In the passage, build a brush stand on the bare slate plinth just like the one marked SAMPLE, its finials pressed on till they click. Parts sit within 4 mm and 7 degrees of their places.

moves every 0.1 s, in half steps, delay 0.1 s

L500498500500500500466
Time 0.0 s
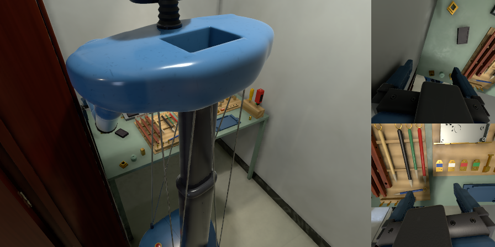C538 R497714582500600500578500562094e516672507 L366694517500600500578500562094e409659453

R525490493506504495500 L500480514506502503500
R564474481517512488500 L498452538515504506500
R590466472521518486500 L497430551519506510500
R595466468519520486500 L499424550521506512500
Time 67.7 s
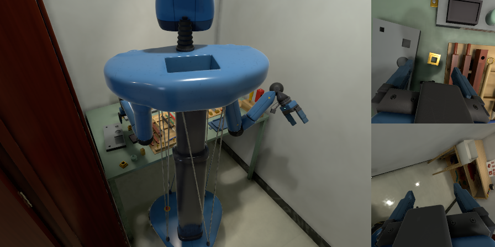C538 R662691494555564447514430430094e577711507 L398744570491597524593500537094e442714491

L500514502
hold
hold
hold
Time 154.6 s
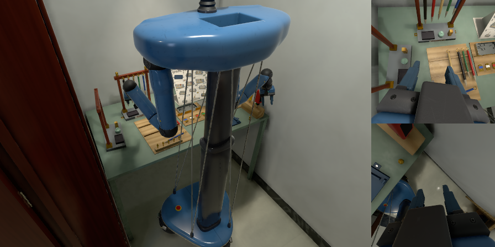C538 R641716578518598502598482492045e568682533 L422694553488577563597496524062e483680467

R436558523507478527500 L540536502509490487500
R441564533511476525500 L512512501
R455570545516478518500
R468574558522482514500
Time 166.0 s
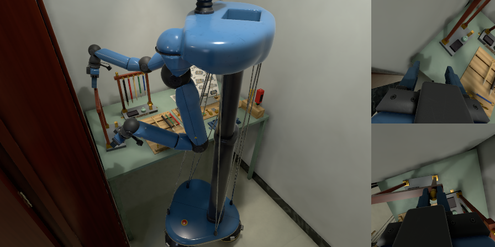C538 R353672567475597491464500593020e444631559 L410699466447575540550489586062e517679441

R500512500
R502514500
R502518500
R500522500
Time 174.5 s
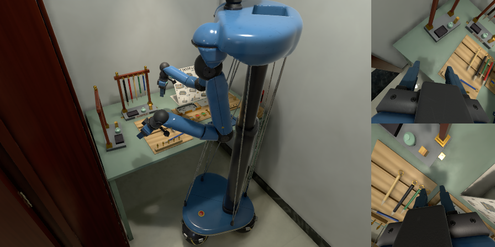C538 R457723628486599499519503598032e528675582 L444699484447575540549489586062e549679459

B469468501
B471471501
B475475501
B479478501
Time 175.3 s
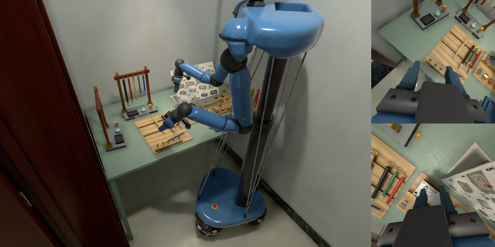C538 R482723642486599499519504598032e555675597 L470698498446575540549489587062e577679474

hold
hold
hold
hold
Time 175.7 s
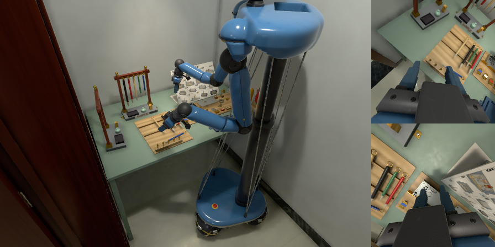C538 R481723642486599499519503598032e555675597 L469699498447575540549489587062e577679474

hold
R546500515504514498500
R588500531507528493500
R603500539509534491500
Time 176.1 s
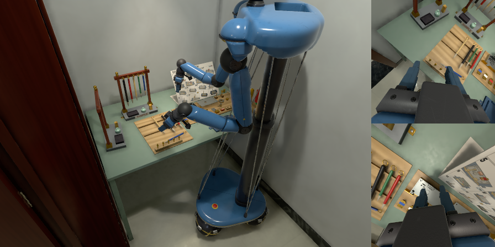C538 R491723645488599503529500596032e561677595 L469699498447575540549489587062e577679474

R602500545511534493500
R598502552513532493500
R595504556513530493500
R593506558511528493500
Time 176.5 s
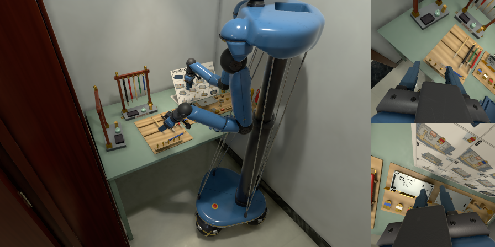C538 R513724656495599514551490585032e570680591 L469698498447575540549489587062e577679474

R593504558511528493500
R595502558510528495500
R595500556508528495500
R594498554506528495500
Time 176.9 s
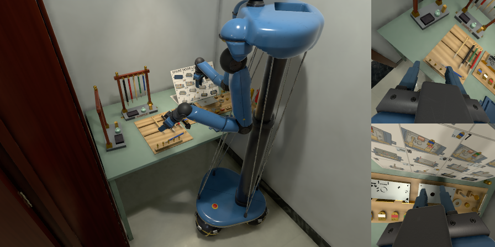C538 R533724669503598521567483572032e575681591 L469699498447575540549489587062e577679474

R594494554504530496500
R594490552502530500500
R594488548500530502500
R594486548498530504500
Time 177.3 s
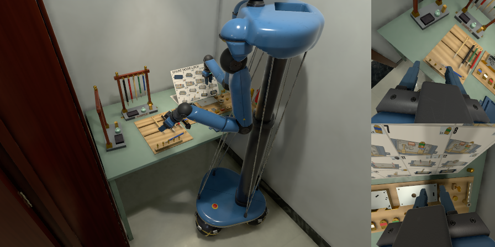C538 R554723680508598520582482555032e577680594 L469699498447575540549489587062e577679474

R594486546499532506500
R594492546501532510500
R592498548504530514500
R586514551506528515500
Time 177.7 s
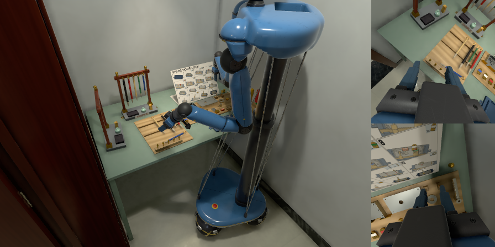C538 R575721690504598519594490534032e581679601 L469699498447575540549489587062e577679474

R578532554508526515500
R562554554507522513500
R546572549507516511500
R527588541507510507500
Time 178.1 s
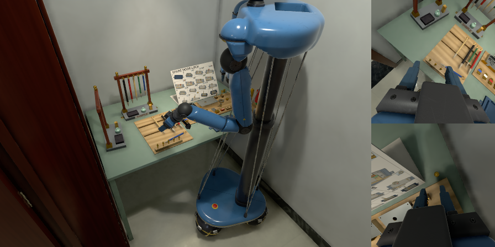C538 R589732702497597523599499517032e585677608 L469698498447575540549489587062e577679474

R513590531504506504500
R504566516
R499534506
R496514500
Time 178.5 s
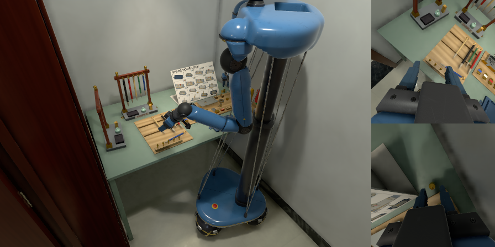C538 R592747706496597525599501514032e587675614 L469698498447575540549489587062e577679474

hold
hold
hold
hold
hold
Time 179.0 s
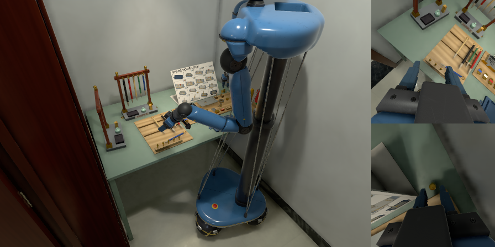C538 R591747706496597525599500514032e586675613 L469699498447575540549489587062e577679474

R500500502
R498502502
hold
hold
hold
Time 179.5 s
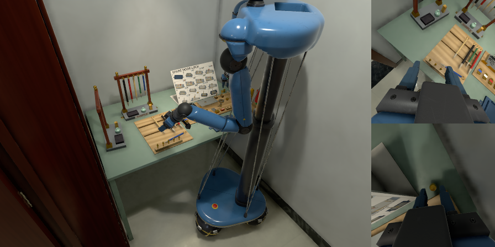C538 R591748707496597525599500514032e586674614 L469699498447575540549489587062e577679474

R500514502502500500500
R498530504
R496538504
R499540506
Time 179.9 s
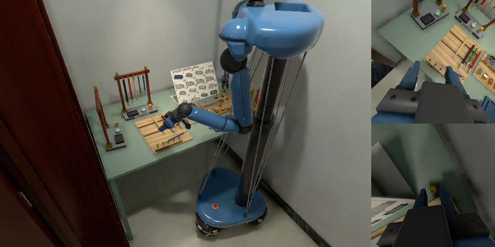C538 R591752707496596526599500514032e586674615 L469699498447575540549489587062e577679474

R499536506
R500526504
R500514500
hold
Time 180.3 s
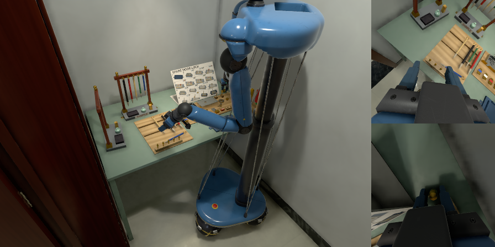C538 R590760708496596526599500515032e587672620 L469699498447575540549489587062e577679474

hold
R500498500
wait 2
R500500500500500500469
hold
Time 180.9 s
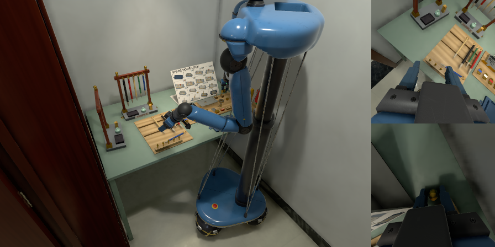C538 R590759708496596526599500514032e587672620 L469699498447575540549489587062e577679474

hold
hold
hold
hold
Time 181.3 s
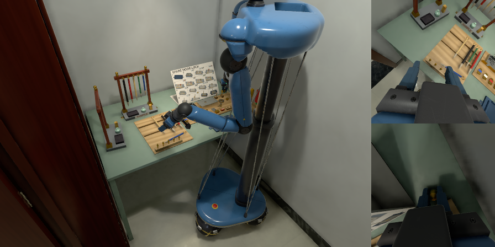C538 R590760708496596526599500514020e587672620 L469699498447575540549489587062e577679474

R500496500
R500488500
R500474500
R500460500
R502440500502500496500
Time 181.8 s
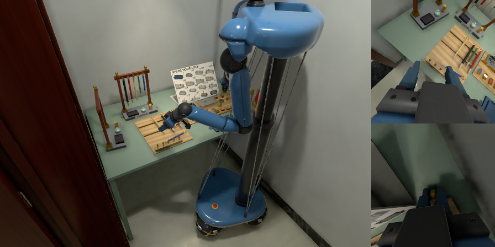C538 R590756708496596526599500514020e586673617 L469699498447575540549489587062e577679474

R506416499507500489500
R508400501512500483500
R508394501514502476500
R506394501515504472500
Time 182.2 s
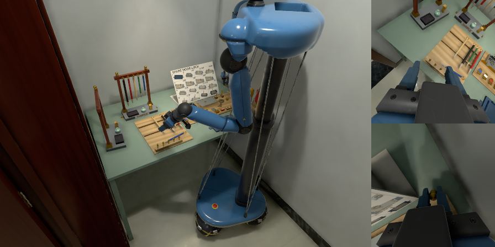C538 R592736708506594532598489514020e584676609 L469699498447575540549489587062e577679474

R502396498517506472500
R491396495515506474500
R481398490514506476500
R466404486512506479500
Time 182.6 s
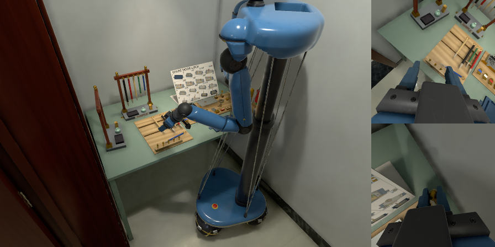C538 R592716708523588541595471508020e582678605 L469699498447575540549489587062e577679474

R450414483508504483500
R434426481505502489500
R419440481502498496500
R409452480500492500500
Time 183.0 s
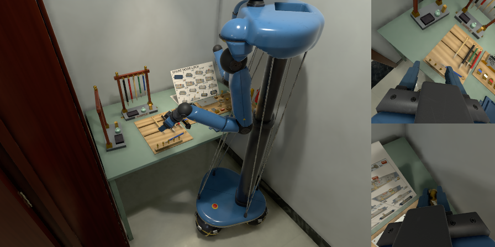C538 R579695703535581547591459503020e576678604 L469699498447575540549489587062e577679474

R403464478496488502500
R401474477492486505500
R397480475493482507500
R394486473491480509500
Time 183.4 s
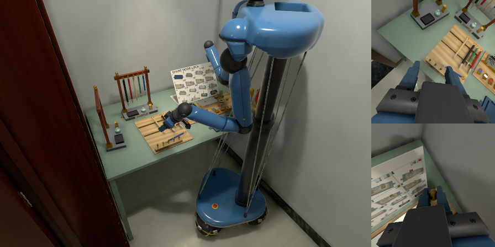C538 R558688698529583547591461513020e569676606 L469699498447575540549489587062e577679474

R394490469489478509500
R396494467489476507500
R398496465489474507500
R397498463489474509500
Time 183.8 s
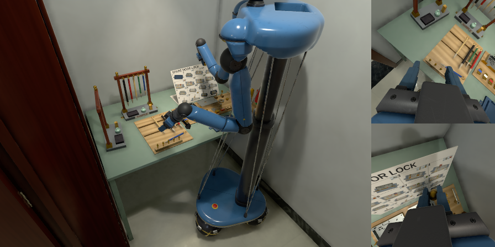C538 R535686691516588544589468531020e563674608 L469699498447575540549489587062e577679474

R399498459489472509500
R400500455487470507500
R402502452487470507500
R404504450489472509500
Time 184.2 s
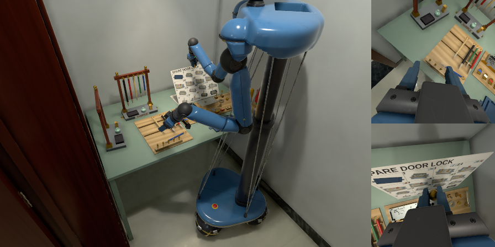C538 R512686682502592538582477552020e556672608 L469699498447575540549489587062e577679474

R406504446489470509500
R407504444489470507500
R409506442489470507500
R411506439489470507500
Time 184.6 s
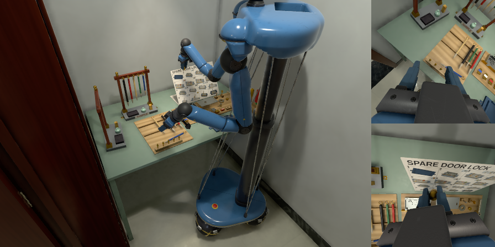C538 R492687670490595529569486571020e549670606 L469699498447575540549489587062e577679474

R415510437489470507500
R416514435489470507500
R416516435491470507500
R419524436492470505500
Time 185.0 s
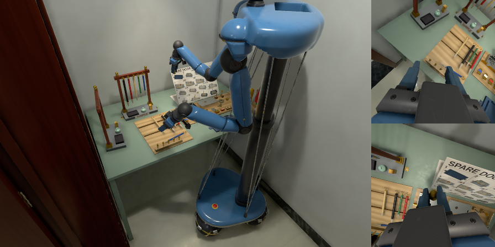C538 R472690655479596518551495586020e543668604 L469699498447575540549489587062e577679474

R421534438494470505500
R441530454496476504500
R474516479
hold
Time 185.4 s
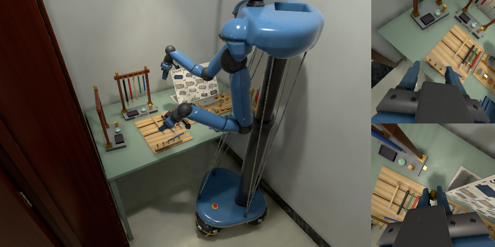C538 R458696644475596510534500594020e539667602 L469699498447575540549489587062e577679474

hold
hold
hold
B500500501
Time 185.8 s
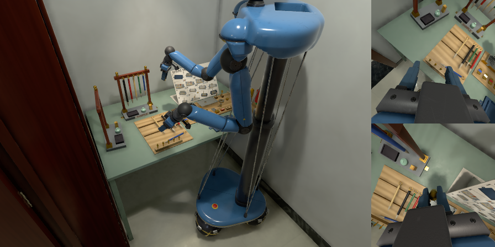C538 R458696644474596510534500594020e539667602 L469698498447575540549489587062e577679474

B502501508
B506504520
B509507535
B512509547
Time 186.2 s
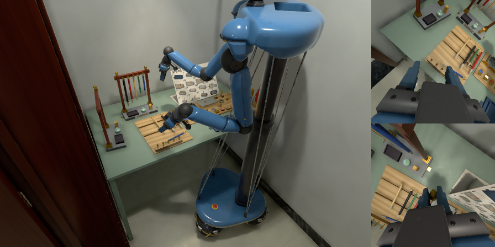C538 R451696638473596508530500595020e532667598 L469698493445575537545489589062e577679473

B515510557
B517512565
B517513570
B517513571
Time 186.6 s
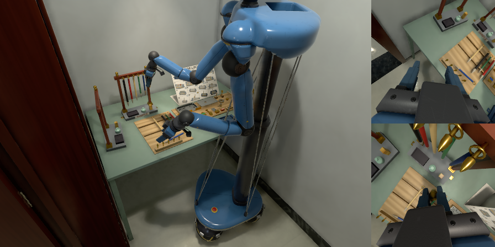C538 R424697608473596503512500599020e510667583 L468699468439575527528489595062e578679469

B517513569
B516512565
B514510557
B511508545
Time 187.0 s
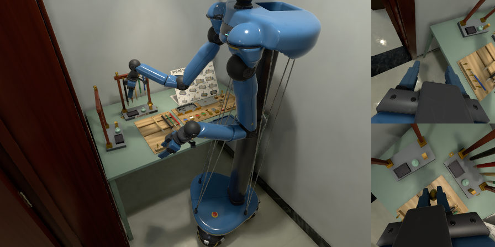C538 R401696568473596498492500600020e491667563 L473699441435575514508489599062e581679465

B508506532
B505503518
hold
hold
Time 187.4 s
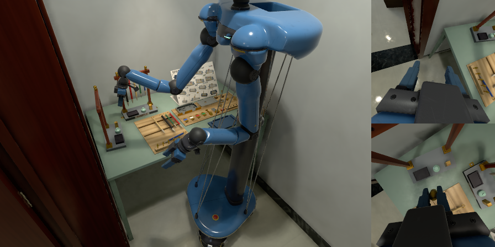C538 R394696551473596496483499599020e486667556 L476699430434575508500489599062e582679463

hold
hold
hold
hold
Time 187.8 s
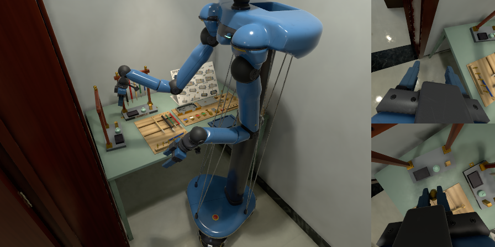C538 R394696552473596495483500599020e486667556 L477698431434575508500489599062e582679463

hold
hold
hold
R488468481502494504500
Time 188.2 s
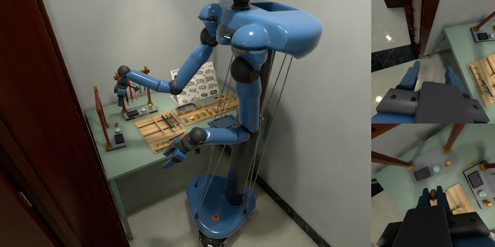C538 R394696552473596496483500599020e486667556 L476699431434575508500489599062e582679463

R474436461505488508500
R466422449503484510500
R468426447499482510500
R468428447499482508500
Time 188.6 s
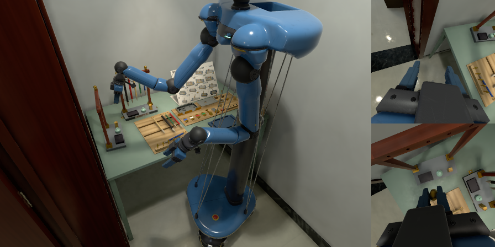C538 R389683544468594495474497597020e479661552 L476699431434575508500489599062e582679463

R470430447499482506500
R468434445498482504500
R463438442500482502500
R459450440504488498500
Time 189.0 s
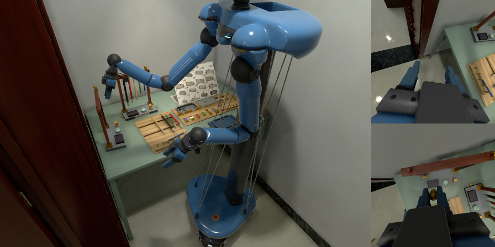C538 R381668532465593489461496592020e469652547 L476698431434575508500489599062e582679463

R459466438505496491500
R470496443500508486500
R481524454496514484500
R491538475497510490500
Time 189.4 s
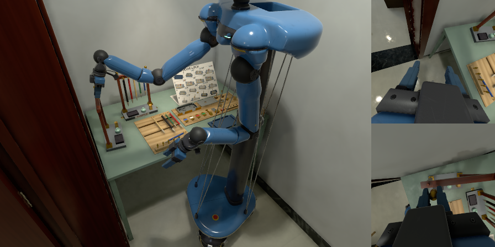C538 R374664519473596491461498592020e461639539 L476699431434575508500489599062e582679463

R499536494
R502524502
hold
hold
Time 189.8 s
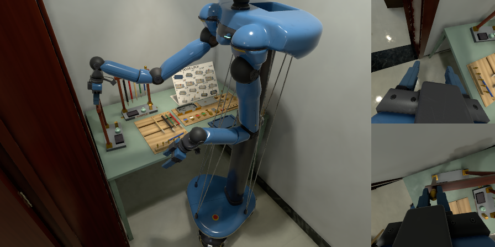C538 R373671517475596491464500593020e461640539 L476699431434575508500489599062e582679463

hold
hold
hold
R500504500
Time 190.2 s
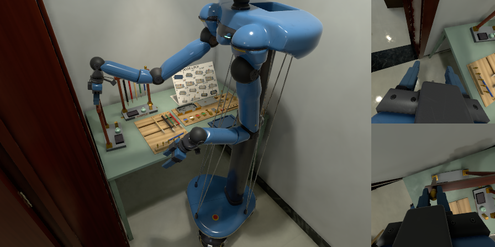C538 R373671516475596491464500593020e461640539 L476699431434575508500489599062e582679463

R498508500500500498500
R500510500
R500508500
R500512498
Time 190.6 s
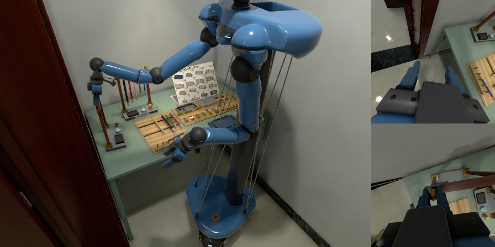C538 R373673517476597491464500593020e461640539 L476699431434575508500489599062e582679463

R500520500
R502530500
R500540502
R498538500
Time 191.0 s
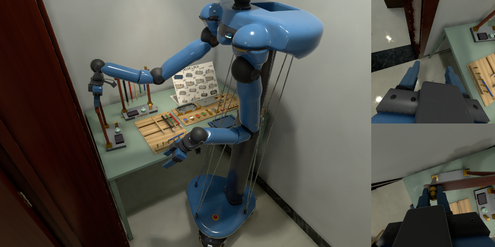C538 R373674516475596490464500593020e462640539 L477698431434574508500489599062e582679463

R500546502
R500546502
hold
hold
